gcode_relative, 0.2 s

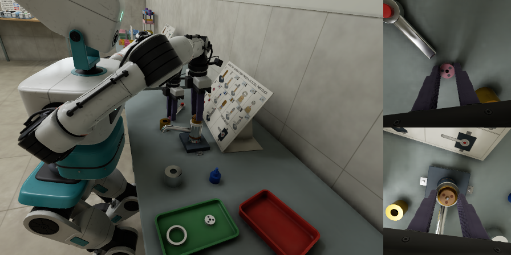R 426 61 141, 9 3 -100, 31 -95 0, 40. L 326 260 14, 0 0 -100, 53 -85 0, 27. Base. Camera 329 -649 530, 10 84 -53, 99 -6 9

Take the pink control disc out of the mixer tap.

T1 G91 G1 X0.0 Y0.0 Z0.0 A0.0 B0.0 C0.0 S0.0
T2 G91 G1 X0.0 Y0.0 Z0.0 A0.0 B0.0 C0.0 S41.0
